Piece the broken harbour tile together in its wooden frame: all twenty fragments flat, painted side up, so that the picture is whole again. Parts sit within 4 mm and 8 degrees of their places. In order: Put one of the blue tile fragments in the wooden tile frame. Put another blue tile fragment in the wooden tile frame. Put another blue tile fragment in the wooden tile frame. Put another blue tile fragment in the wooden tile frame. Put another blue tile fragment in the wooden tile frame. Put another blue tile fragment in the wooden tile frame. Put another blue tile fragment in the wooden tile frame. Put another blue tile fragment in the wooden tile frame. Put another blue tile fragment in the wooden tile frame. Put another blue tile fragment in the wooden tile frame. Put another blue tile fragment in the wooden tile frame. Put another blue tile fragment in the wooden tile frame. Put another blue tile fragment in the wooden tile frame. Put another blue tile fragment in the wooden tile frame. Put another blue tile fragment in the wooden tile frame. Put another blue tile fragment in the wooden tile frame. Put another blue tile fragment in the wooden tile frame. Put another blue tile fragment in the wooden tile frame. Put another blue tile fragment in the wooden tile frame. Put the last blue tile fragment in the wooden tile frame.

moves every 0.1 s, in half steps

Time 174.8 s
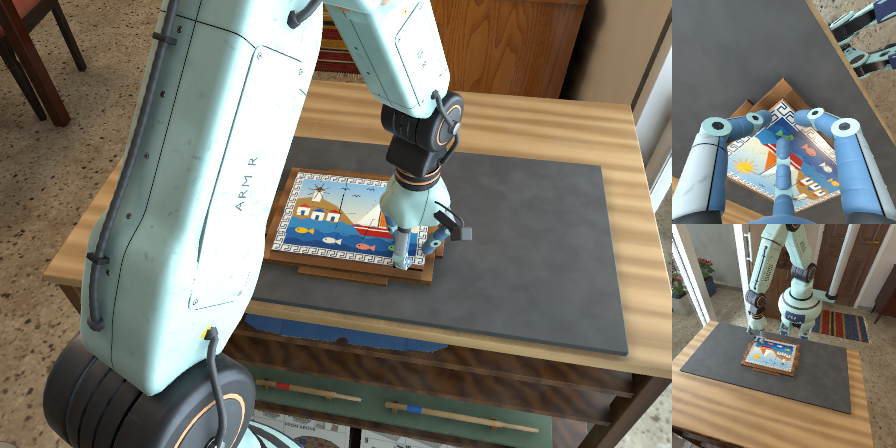C549 R516666387500600500401500490033t500476646i520511646m477512646e487529350

R497508503m503499499
R496504504t500501500
R497504503
R499504501
R500506500
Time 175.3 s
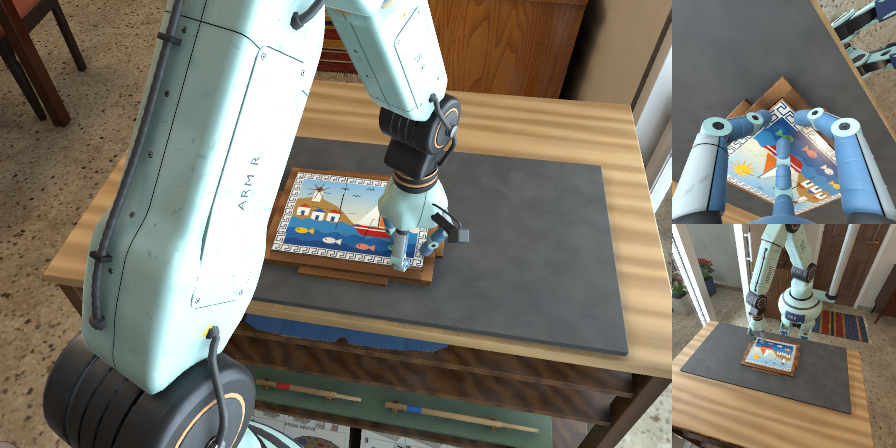C549 R515667388499600499401499490033t500476646i520510646m477512646e488530351

R500506500
R500504500
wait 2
Rt500499500i500501500m501500500
R500498500t500491501i508505501m494504501
Rt500482501i516510501m486509501
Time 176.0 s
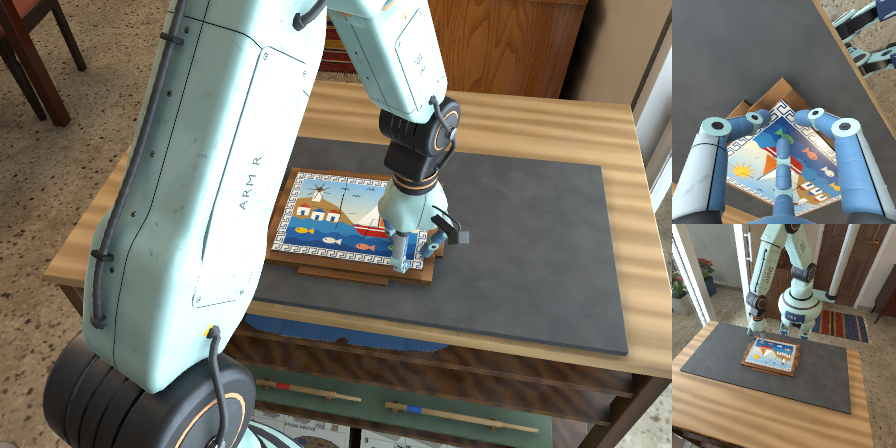C549 R515668388500600500401499490036t500473646i521512646m477513646e488530351

R500496500t500482501i518511501m484510501
R500488500t500488500
R500478500501500499500
R501464496
R501452490
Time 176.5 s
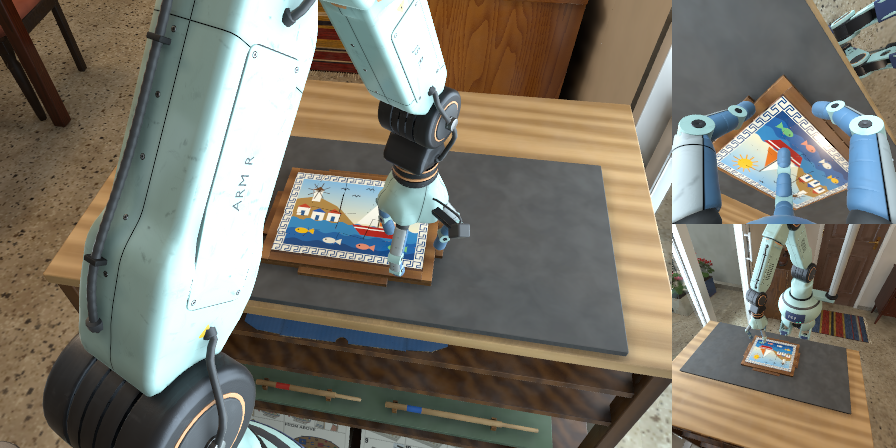C549 R516663387500600500401500490074t500455647i539522647m461523647e486527348

R502444483
R502440477499502501500
R506440470
R509440464500502500500
R509448459500502500500
